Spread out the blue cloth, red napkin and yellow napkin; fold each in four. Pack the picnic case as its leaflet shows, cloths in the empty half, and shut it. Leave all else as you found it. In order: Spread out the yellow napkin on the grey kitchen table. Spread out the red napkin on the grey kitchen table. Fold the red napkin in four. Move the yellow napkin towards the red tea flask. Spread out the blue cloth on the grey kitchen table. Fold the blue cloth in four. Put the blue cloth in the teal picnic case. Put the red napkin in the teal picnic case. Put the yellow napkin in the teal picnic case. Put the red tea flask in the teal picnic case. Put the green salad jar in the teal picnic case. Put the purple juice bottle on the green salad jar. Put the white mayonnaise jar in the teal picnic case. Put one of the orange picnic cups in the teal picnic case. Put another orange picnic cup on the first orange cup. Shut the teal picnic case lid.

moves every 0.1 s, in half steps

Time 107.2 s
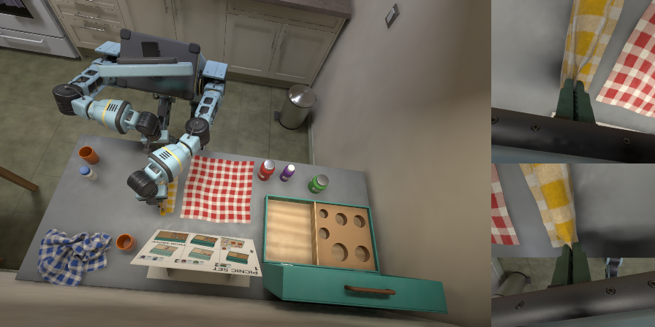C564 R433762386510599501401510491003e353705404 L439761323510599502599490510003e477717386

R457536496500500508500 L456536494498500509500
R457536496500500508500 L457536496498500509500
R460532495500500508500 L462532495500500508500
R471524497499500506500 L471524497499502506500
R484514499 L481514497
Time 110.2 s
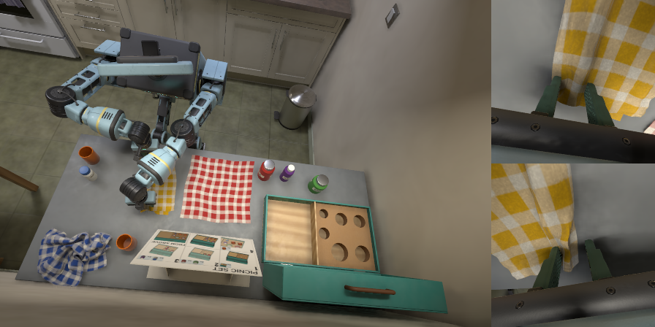C564 R417778384501600500400501491040e343711404 L423777322500600500600500510041e460728389

R492504500 L490506500
R492504500500500502503 L492506500500500500503
R487504498
R489504498
hold
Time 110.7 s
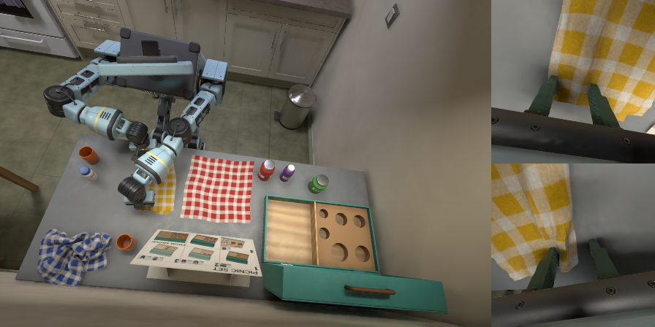C564 R415778384500600500400500491045e341711404 L422777322500600500600500510045e456728391

hold
hold
R498494500
R498488500500500500487
R506486499
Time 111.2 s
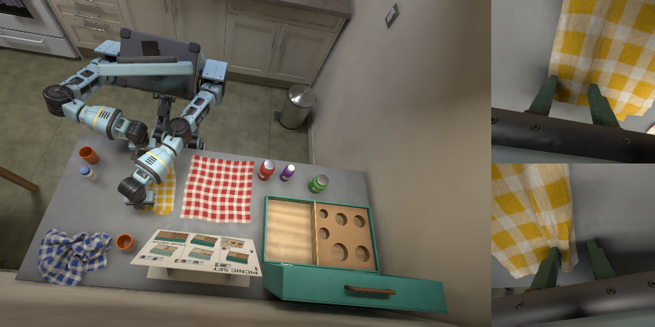C564 R415776384501600500400501491033e341711405 L422777322500600500600500510045e456728391

R512492500500500500480
R514496499
R514500499
R508504500
R504508499
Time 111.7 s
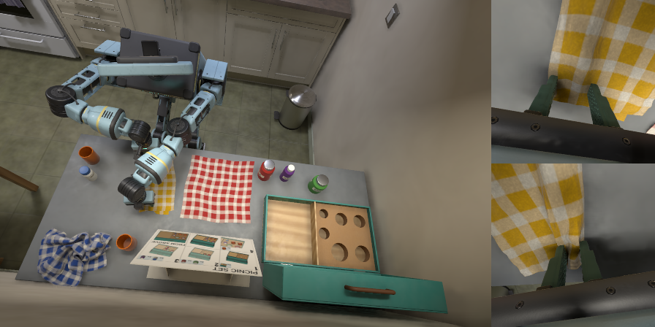C564 R418776384500600500400500491020e344710404 L422777322500600500600500510045e456728391

R500514500
R500516500
R500512500
hold
hold
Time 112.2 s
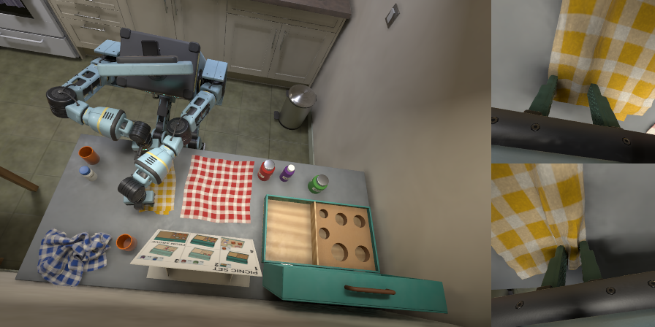C564 R418778384501600500400501491020e344711404 L422777322500600500600500510045e456728391

R496506499500498502506
R494506499500498502512
R492506500
R492506500500500500506
R489506498
